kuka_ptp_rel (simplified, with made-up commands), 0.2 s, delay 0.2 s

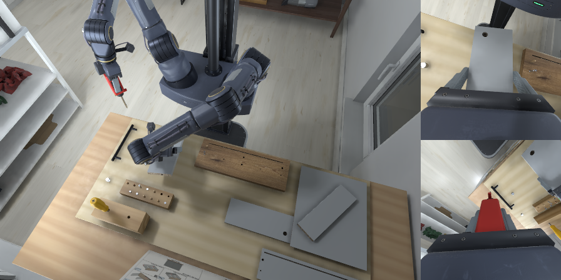R joints -30 -8 -23 115 -30 72 53, 337 -287 282, 10 -9 -99, 61 79 -1, 42. L joints -13 75 30 57 -28 95 -122, 448 -53 89, -54 5 -84, -14 98 15, 100. Torso joints 559. Base. Camera 856 279 988, -48 -17 -86, -30 95 -2

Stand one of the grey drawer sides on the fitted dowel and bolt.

R: PTP_REL {A1 0.06, A2 -0.22, A3 0.00, A4 0.10, A5 -0.07, A6 0.08, A7 -0.08}
R: GRIP(31.9)
L: PTP_REL {A1 -1.74, A2 -3.20, A3 -2.07, A4 3.50, A5 -0.90, A6 -1.42, A7 6.91}
L: GRIP(89.7)
